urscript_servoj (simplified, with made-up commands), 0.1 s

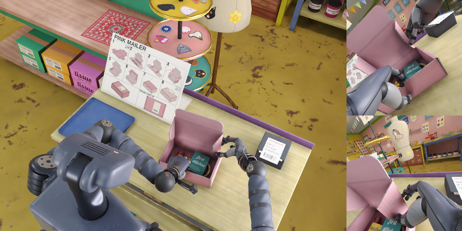R joints 48 40 -51 85 93 -39 27, 621 -93 977, -11 81 -58, 99 16 2, 43, tips 14 17 125, 23 74 126, 6 74 126, -9 40 67, -21 39 60. L joints 65 13 -97 111 12 -105 104, 482 -12 901, 28 6 -96, -94 -17 -28, 28, tips 15 -25 124, 23 -69 125, 6 -69 125, -9 -39 66, -21 -39 60. Torso joints 722. Base. Camera -199 -405 2190, 54 35 -76, 56 -83 1
right: servoj([0.8362, 0.7013, -0.8843, 1.4807, 1.6228, -0.6828, 0.4661])
right: rq_move(142)
right: set_thumb([0.014, 0.017, 0.125])
right: set_index([0.023, 0.074, 0.126])
right: set_middle([0.006, 0.074, 0.126])
right: set_ring([-0.009, 0.040, 0.067])
right: set_little([-0.021, 0.039, 0.060])
left: servoj([1.1279, 0.2282, -1.6897, 1.9290, 0.2017, -1.8320, 1.8142])
left: rq_move(179)
left: set_thumb([0.015, -0.025, 0.124])
left: set_index([0.023, -0.069, 0.125])
left: set_middle([0.006, -0.069, 0.125])
left: set_ring([-0.009, -0.039, 0.066])
left: set_little([-0.021, -0.039, 0.060])
set_torso([0.722])
set_base([0.000, 0.000, 0.0000])

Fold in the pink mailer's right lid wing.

right: servoj([0.8464, 0.6865, -0.8908, 1.4693, 1.6074, -0.6769, 0.4821])
right: rq_move(138)
right: set_thumb([0.015, 0.015, 0.125])
right: set_little([-0.022, 0.039, 0.059])
left: servoj([1.1102, 0.2347, -1.7038, 1.9087, 0.1880, -1.7952, 1.8311])
left: set_index([0.023, -0.069, 0.124])
left: set_ring([-0.010, -0.040, 0.074])
set_torso([0.721])
set_base([0.000, 0.000, -0.0002])
